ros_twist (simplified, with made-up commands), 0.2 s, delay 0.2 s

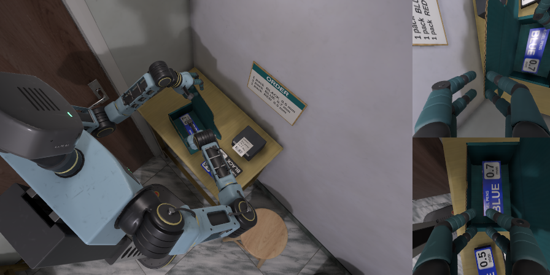R 419 -18 110, 15 41 -90, 94 -35 0, 14, tips 19 -15 131, 19 15 131, -19 15 131, -19 -15 131. L 552 73 282, 55 -20 -81, -76 28 -59, 16, tips 19 16 131, 19 -16 131, -19 -16 131, -19 16 131. Base. Camera 116 -340 1161, 30 25 -92, 63 -78 0

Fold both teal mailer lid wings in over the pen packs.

right_twist: {linear: {x: 0.001, y: 0.003, z: -0.012}, angular: {x: 0.00, y: 0.00, z: 0.00}}
right_gripper: {position: 0.014}
right_thumb: {thumb_x: 0.000, thumb_y: 0.000, thumb_z: 0.000}
right_index: {index_x: 0.000, index_y: 0.000, index_z: 0.000}
right_middle: {middle_x: 0.000, middle_y: 0.000, middle_z: 0.000}
right_ring: {ring_x: 0.000, ring_y: 0.000, ring_z: 0.000}
left_twist: {linear: {x: -0.002, y: -0.001, z: -0.006}, angular: {x: -0.04, y: -0.08, z: 0.00}}
left_gripper: {position: 0.002}
left_thumb: {thumb_x: 0.000, thumb_y: -0.016, thumb_z: 0.000}
left_index: {index_x: 0.000, index_y: 0.014, index_z: 0.000}
left_middle: {middle_x: 0.000, middle_y: 0.014, middle_z: 0.000}
left_ring: {ring_x: 0.000, ring_y: -0.014, ring_z: 0.000}
cmd_vel: {linear: {x: 0.000, y: 0.000}, angular: {z: 0.00}}
